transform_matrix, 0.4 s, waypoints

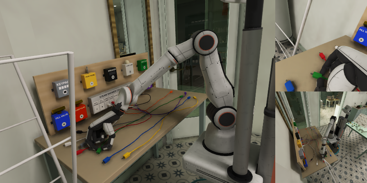R 459 447 -3, -22 36 -91, 85 53 0, 0, tips 25 51 154, 26 82 156, 9 62 92, -14 58 82, -30 58 74. Base. Camera -161 821 485, 65 -70 -30, -75 -65 -10
matrix: -0.479 0.850 -0.220 0.459 0.771 0.527 0.358 0.447 0.420 0.001 -0.908 -0.003; gripper: 0.000; thumb: 0.025 0.051 0.154; index: 0.026 0.082 0.156; middle: 0.009 0.062 0.092; ring: -0.014 0.058 0.082; little: -0.030 0.058 0.074
base: 0.000 0.000 0.000

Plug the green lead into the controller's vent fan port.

matrix: -0.425 0.882 -0.203 0.471 0.800 0.471 0.371 0.426 0.423 -0.005 -0.906 0.032; thumb: 0.026 0.058 0.151; index: 0.027 0.074 0.152; middle: 0.009 0.064 0.089; ring: -0.015 0.061 0.079; little: -0.030 0.059 0.072
